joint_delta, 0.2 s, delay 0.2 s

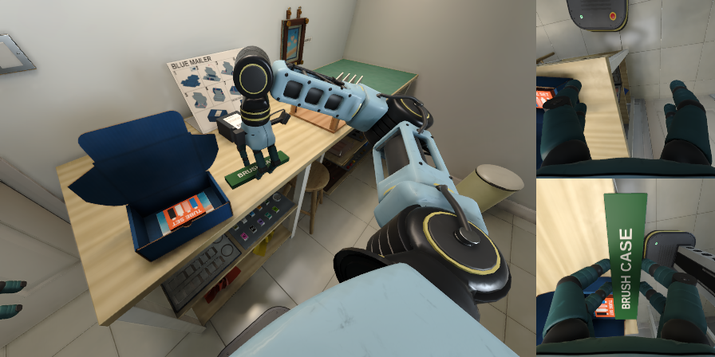R joints 93 60 -73 116 100 -107 -122, 410 -229 953, 0 0 -100, -100 0 0, 35, tips 19 -25 131, 19 26 131, -19 26 131, -19 -25 131. L joints 83 77 -59 121 105 -107 -43, 377 291 960, 0 -10 -99, 0 99 -10, 112, tips 19 66 131, 19 -66 131, -19 -66 131, -19 66 131. Torso joints 574. Base. Head -36 47. Camera 117 -47 1274, 55 -40 -73, -59 -81 0

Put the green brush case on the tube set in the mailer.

R499429492482492507551485t500508498i500487497m500487497r500512497 L499500500499500500499500t500500500i500500500m500500499r500500500 B500500500
